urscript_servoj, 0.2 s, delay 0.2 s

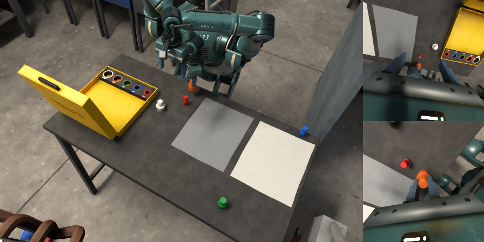R joints 151 -8 -112 116 -32 50 -46, 228 73 101, 1 0 -100, -72 -70 -1, 21. L joints 147 20 -114 84 141 -96 55, 400 76 312, 2 0 -100, -2 -100 0, 83. Torso joints 249. Base. Camera 1059 506 1046, -52 -31 -80, -51 86 0
servoj([2.6323, -0.1356, -1.9571, 2.0162, -0.5662, 0.8761, -0.8081]) # right
rq_move(206) # right
servoj([2.5615, 0.3405, -1.9846, 1.4679, 2.4571, -1.6739, 0.9590]) # left
rq_move(62) # left
set_torso([0.249])
set_base([0.000, 0.000, 0.0000])

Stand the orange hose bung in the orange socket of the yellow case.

servoj([2.6622, 0.1472, -2.0371, 2.1730, -0.6178, 0.9607, -0.9140]) # right
rq_move(252) # right
servoj([2.6000, 0.6657, -2.0384, 1.8577, 2.3203, -1.5717, 0.9555]) # left
rq_move(149) # left
set_torso([0.250])
set_base([0.000, 0.000, -0.0001])
